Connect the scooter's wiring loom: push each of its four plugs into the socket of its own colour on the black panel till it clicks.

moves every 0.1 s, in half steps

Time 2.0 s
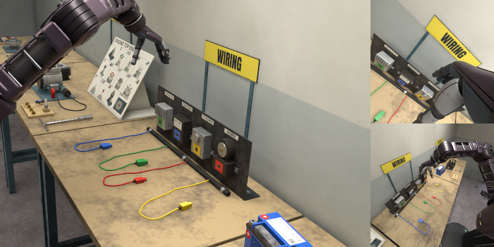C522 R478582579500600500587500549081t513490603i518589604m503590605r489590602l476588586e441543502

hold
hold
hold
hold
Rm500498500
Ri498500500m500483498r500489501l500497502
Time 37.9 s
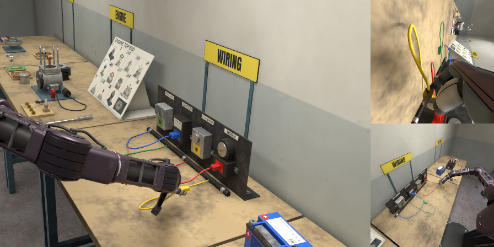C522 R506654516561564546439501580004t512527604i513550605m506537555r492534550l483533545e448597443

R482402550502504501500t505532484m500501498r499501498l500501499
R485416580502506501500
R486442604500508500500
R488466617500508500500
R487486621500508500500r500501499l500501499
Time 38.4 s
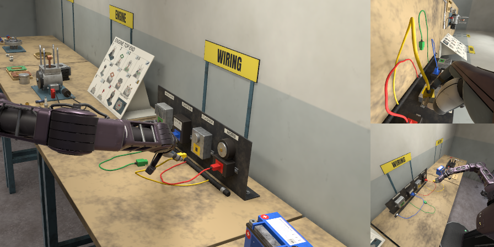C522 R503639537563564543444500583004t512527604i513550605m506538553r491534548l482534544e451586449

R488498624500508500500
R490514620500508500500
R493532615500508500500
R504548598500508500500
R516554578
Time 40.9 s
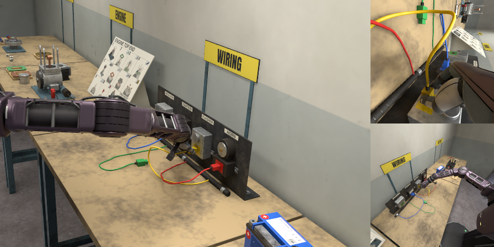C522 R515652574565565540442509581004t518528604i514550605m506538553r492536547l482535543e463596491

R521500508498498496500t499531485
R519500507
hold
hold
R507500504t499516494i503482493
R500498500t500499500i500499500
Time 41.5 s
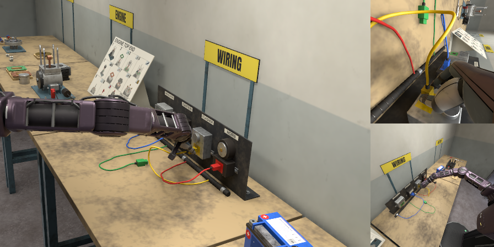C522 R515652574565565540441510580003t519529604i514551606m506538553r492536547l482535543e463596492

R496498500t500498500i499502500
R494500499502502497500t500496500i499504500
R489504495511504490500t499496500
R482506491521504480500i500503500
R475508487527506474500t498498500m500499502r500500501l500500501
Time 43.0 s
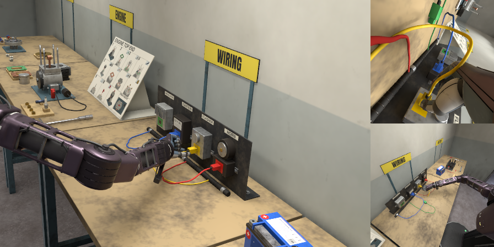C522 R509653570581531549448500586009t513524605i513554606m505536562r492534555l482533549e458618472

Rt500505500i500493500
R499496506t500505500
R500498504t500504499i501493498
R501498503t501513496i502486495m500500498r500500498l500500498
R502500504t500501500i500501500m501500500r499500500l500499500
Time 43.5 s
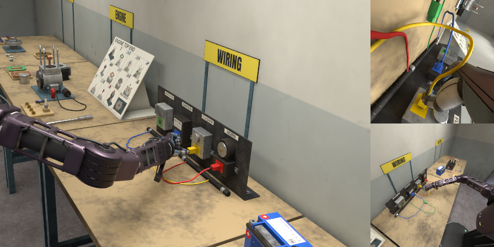C522 R510652571581531549448500586000t513530604i514544604m505537561r492534555l482533549e459617473

R504500505r500500501
R509498505t499500501i499505501m500500501r500500501l500500501
R513500506i499503501
R516500508i500501500
R519500511t497498501
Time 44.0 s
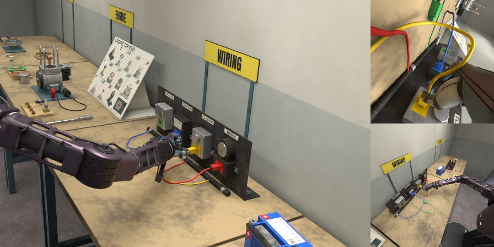C522 R510652571581531549448500586000t515532604i513549606m505537562r492534556l482533550e459618474

R522500513t496497501i500499500
R526500516t495496501i500499500
R527500517
R531500519t494495501
R532500517501502498500t493495501
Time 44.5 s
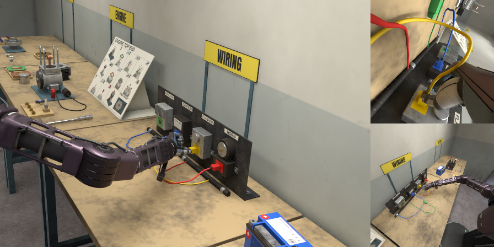C522 R511652572581531549448500586000t515531604i514548605m505537562r492534556l482533550e459618475

Rt493495501
R524504515
Rt492495501
Rt492495500i499501500
Rt492489500i499508500
R514500511t492475499i499521499
R506498506t492472499i499525499
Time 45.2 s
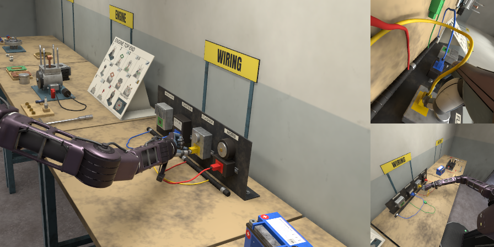C522 R511652572581531549448500586009t513527603i513559605m505537562r492534556l482533550e459619476

R500496500t492470499i499516499
R494496494t496480499i500503500
R480494490t504502501i500496501
R474486489t506510502
R472470488498500503500t505511502
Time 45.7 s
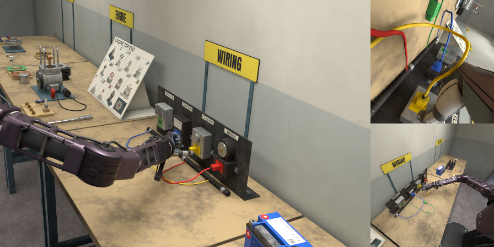C522 R509651571582531549449500586030t511509604i512566605m505537562r492534556l482533550e459616473

R470454489496502507500
R460440490494504513500
R444438492492506516500
R423450503489508522500
R408470517488508523500
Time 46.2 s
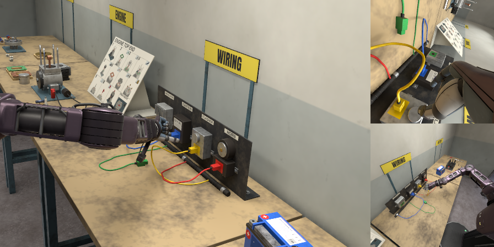C522 R496639569579543543453499588026t512513605i512566605m505537562r492534556l482533550e461593470

R397486527487508522500e500406547
R396498528487508522500e498424557
R397504531488508521500e498440562
R400514530489508522500e500474561
R417540529491506518500e508516552
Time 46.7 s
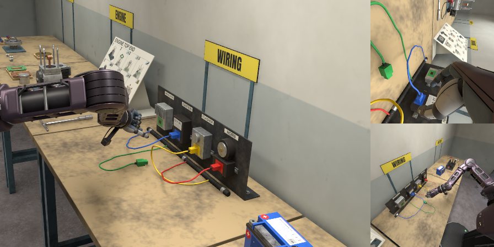C522 R473640575573560533459500591026t512513605i512566605m505537562r492534556l482533550e461577483

R439566524494504513500
R466582517496502507500
R486578512
R495562509
R497544505
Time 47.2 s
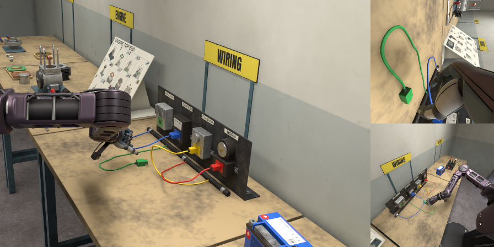C522 R467657578570564530460500592026t512513605i512566605m505537562r492534556l482533550e463590490

R496524502
hold
hold
hold
R510516503t500504500i500495500
R517534506
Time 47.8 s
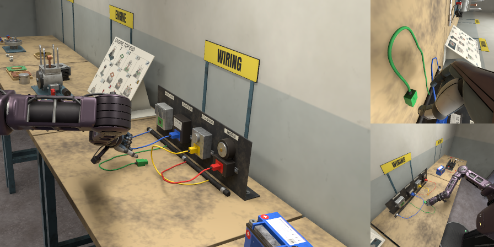C522 R467660578570564530460500592025t512513605i512565605m505537562r492534556l482533550e463594491

R523546509t500504500i500495500
R520544510t500505500i500495500e499530513
R514532508t500505500i500495500e499520509
R509520505t500505500i500495500
Rt500505500i500495500
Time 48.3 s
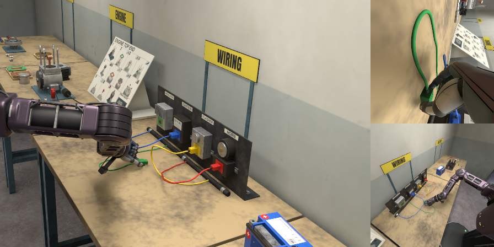C522 R472669580570564530460500592014t512520605i513557605m505537562r492534556l482533550e463601493

Rt500505500i500495500
Rt500505500i500495500
Rt500502499i500498499
Rt501515495i502485495m500500499r500500499l500500499
Rt503528488i505473487m500500497r500500497l500500498
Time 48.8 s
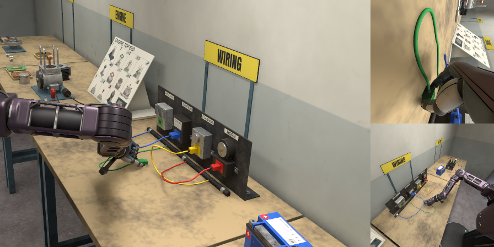C522 R472669580570564530460500592009t513524604i513554605m505537562r492534555l482533550e463601493

Rt504535482i507467481l501500498
Rt504534483m500500497l501500498
Ri506467482m500500497r500500498l501500498
R497492501r500500498
R494476499t505533483m500500497r500500498l500500498
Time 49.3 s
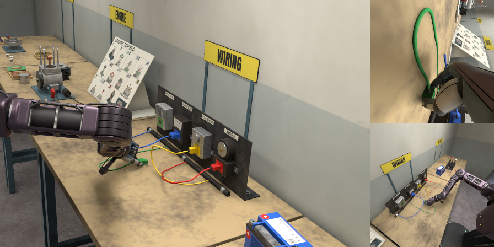C522 R472668580570564530460500592007t512526604i513554605m505537557r492533551l483533547e463601493

R489452495
R485430493m500500498r500500498l500500498
R482412499i506466481m500500498r500500498
R482402510500498500500e492412505
R485404533m500501498r500501498l500501498e487410525
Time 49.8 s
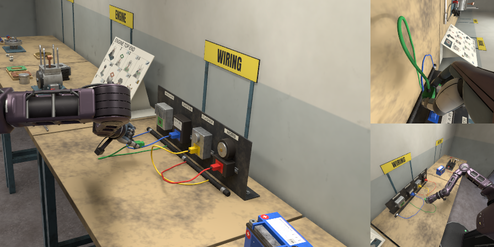C522 R469650580570564531460500591007t512526604i513554605m505537554r492533549l482533545e463587491

R492414560500496500500e483418548
R495436586500494500500
R497460601500492500500
R497482608500492500500r499501499l500501499
R498498611501492498500
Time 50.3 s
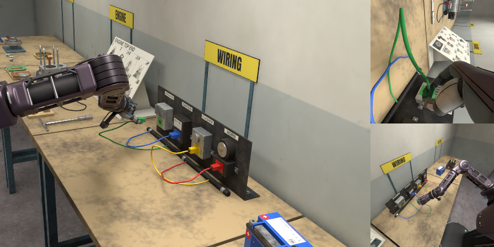C522 R468639602568565534455500589007t512526604i513554605m505538553r492535547l482535543e458575508

R501516606501492498500
R504536601500492500500
R514550585500492500500
R525554567
R531546545
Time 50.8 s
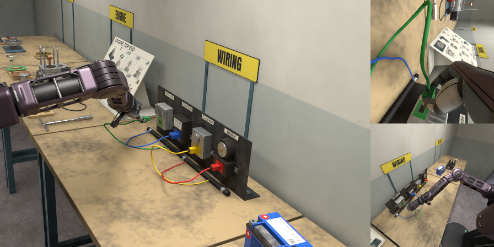C522 R471648623566565538450500587007t512526604i513554605m505538553r491535547l482535542e452584528

R530536528
R522522513
R513510506
hold
hold
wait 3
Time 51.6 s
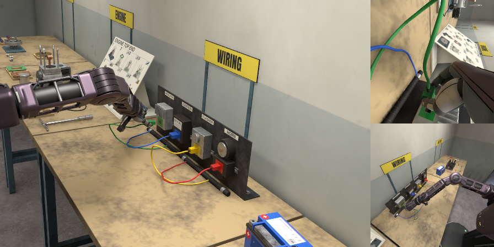C522 R475652626566564538450500587007t512526604i513554605m505538553r491535547l482535542e450590532

R497500498
hold
hold
Rt506532483r500501500
hold
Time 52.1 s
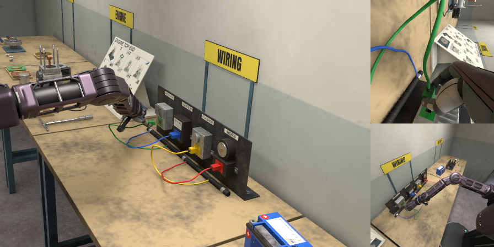C522 R475652625566564538450500587007t513526604i513554605m505538553r491535547l482535542e450590532

hold
hold
hold
hold
R511500505500496500500
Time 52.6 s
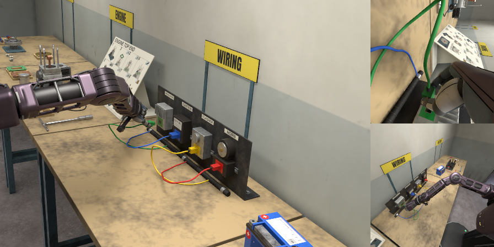C522 R475652626566564538450500587007t514526604i513554605m505538553r491536547l482535542e450590532

R524500510498494499500
R528498512498494499500
R520498510
R512498507
R510500506499500497500
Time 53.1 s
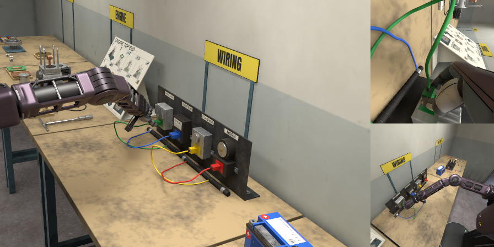C522 R481652628565564540447501585007t514526604i513554605m505538553r491536547l482535542e448590535

R512500507498496496500
R515498507494494494500
R519498507491492495500t501531485
R524498507490492494500
R525500508491492495500t496529486i507466481
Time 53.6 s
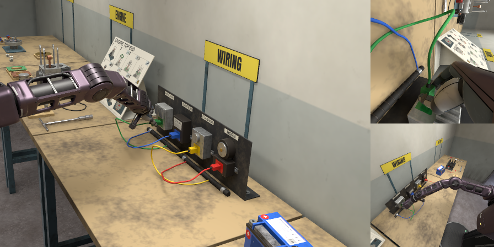C522 R482652629565565541442507581005t522528603i513554605m505538553r491536547l482535542e444590540

R528502508494496494500t493529486i507465480
Rt495530485i507466482
hold
hold
R521504504
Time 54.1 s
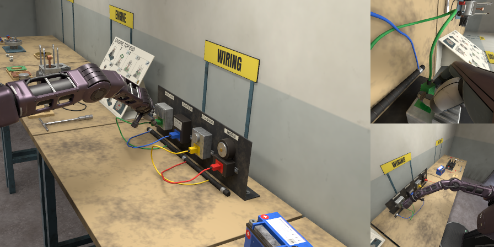C522 R483651630565565540441510580003t525530602i513554605m505538553r491536547l482535542e442591542

R521504504
hold
hold
hold
hold
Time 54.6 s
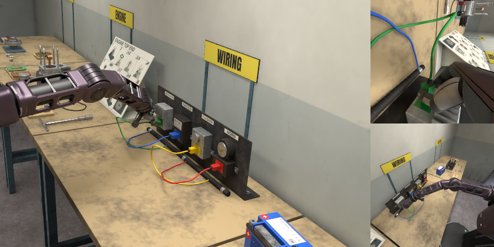C522 R483651630565565541440510580002t526531601i512555605m505538553r491536547l482535542e442591542

hold
hold
hold
hold
hold
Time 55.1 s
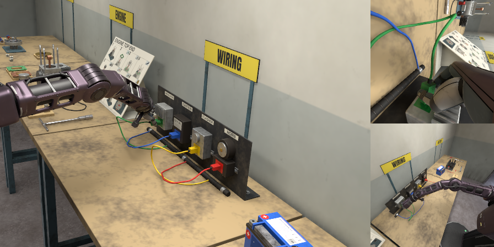C522 R483651630565565541440510580002t527532601i512555606m505538553r491536547l482535542e442591542

hold
hold
R503506495
R488508488501504498500
R479508485509510505500
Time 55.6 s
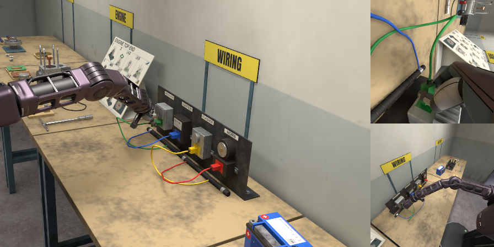C522 R482652629566564540442510581003t525531602i512555606m505538553r491536547l482535542e444589541

R471504482515516509500
R469498481515514509500
R470496484e521498473
R480496490t494527486
hold
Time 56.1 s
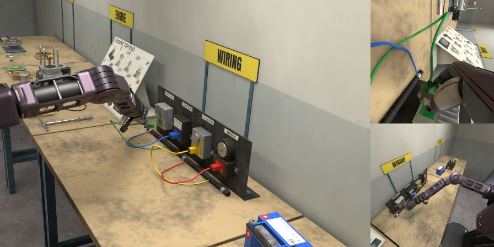C522 R476652625565564540448500585003t526531602i512555606m505538553r491536547l482535542e450589533

hold
hold
Rt493523489i506469485
R499498502t493521491i506472487
R502498504t493519493i505474489
R504500505t493517493i505476490
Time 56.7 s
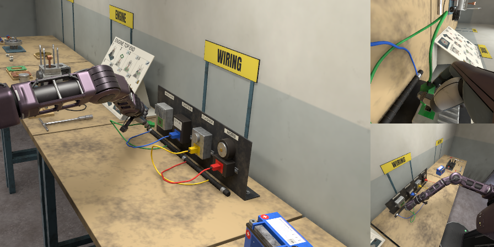C522 R477652626565564540448500585004t525529603i512555606m505538553r491536547l482535542e449588533

R505500503t493517493i504478491
R505500503t494517493i504479492
R505498503
R504498505t495516494i503480493
Rt496516494i503481493
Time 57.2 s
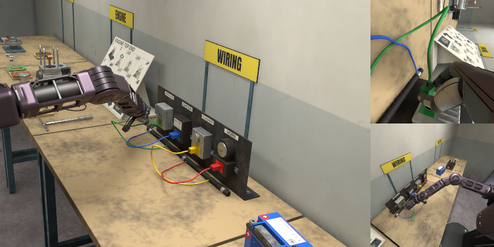C522 R478652627565564540447500585006t523528603i512555606m505538553r491536547l482535542e449589534

hold
Rt497516494
Ri503482494
hold
R500500500496494495500
R502498501489486491500t498517494
R502496504482476487500
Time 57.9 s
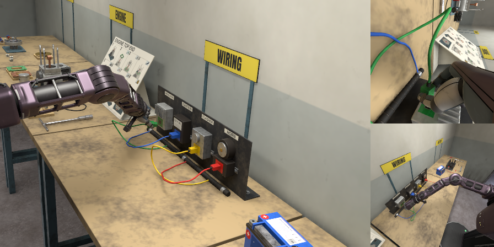C522 R479652627565564541444504583006t523528603i512555606m505538553r491536547l482535542e448589535

R504494505479474485500
R504496505479476485500
R506494506482480487500
R504496505486484492500t498517493i503483494
R503496502491490495500e496510507
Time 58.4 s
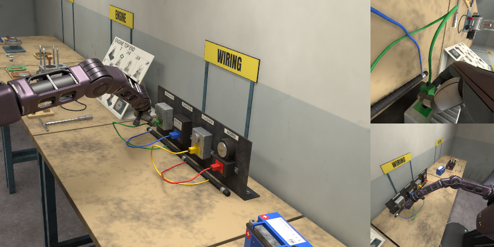C522 R480651628564563543432522569005t524529603i512555606m505538553r491536547l482535542e443587541

R500500500
R498500499498498499500
hold
hold
hold
R499496502496490495500
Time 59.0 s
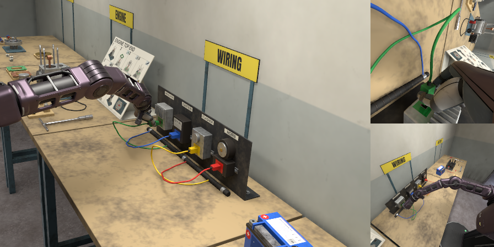C522 R480651628564563544430524567004t525530602i512555606m505538553r491536547l482535542e443588541

R501496503492482490500
R501498503492482490500e499518502
R502500504
R503500502
R505496503
